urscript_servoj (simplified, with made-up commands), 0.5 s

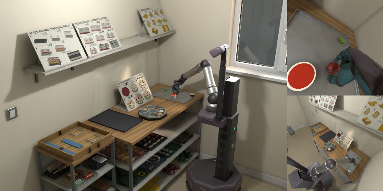R joints 40 41 17 87 -17 17 4, 618 -260 28, 0 0 -100, 94 -34 0, 29, tips 15 16 124, 15 77 125, 6 44 74, -10 40 66, -21 39 59. Torso joints 609. Base. Camera -1119 2803 1406, 53 -76 -37, -82 -57 0
servoj([0.6929, 0.7082, 0.2994, 1.5204, -0.2919, 0.3041, 0.0761])
rq_move(178)
set_thumb([0.015, 0.016, 0.124])
set_index([0.015, 0.077, 0.125])
set_middle([0.006, 0.044, 0.074])
set_ring([-0.010, 0.040, 0.066])
set_little([-0.021, 0.039, 0.059])
set_torso([0.609])
set_base([0.000, 0.000, 0.0000])

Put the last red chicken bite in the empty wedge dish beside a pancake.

rq_move(232)
set_thumb([0.015, 0.024, 0.123])
set_index([0.015, 0.069, 0.124])
set_middle([0.007, 0.044, 0.071])
set_ring([-0.010, 0.040, 0.063])
set_little([-0.021, 0.039, 0.057])
